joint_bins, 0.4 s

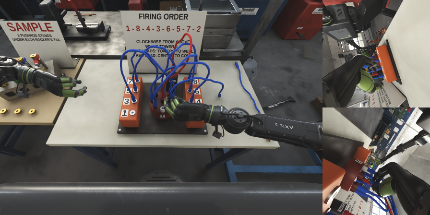R joints 49 62 -83 132 -42 -5 15, 389 -38 1018, 86 48 -18, -49 87 0, 8, tips 12 35 123, 22 58 125, 5 58 125, -10 43 56, -22 42 51. L joints 86 68 -109 68 -15 84 -1, 473 340 1001, 55 -67 -50, 77 64 0, 40, tips 15 -19 125, 24 -74 125, 6 -74 126, -10 -40 66, -22 -40 59. Torso joints 473. Base. Head 0 57. Camera 92 1 1428, 54 0 -84, 0 -100 0

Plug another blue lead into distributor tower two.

123 127 130 125 126 130 127 0 128 128 128 128 128 128 128 128 128 128 128 128 128 128 128 128 128 128 128 128 128 128 107 128 128 128 128 128 128 128 128 128 128 128 128 128 128 128 128 128 128 128 128 128
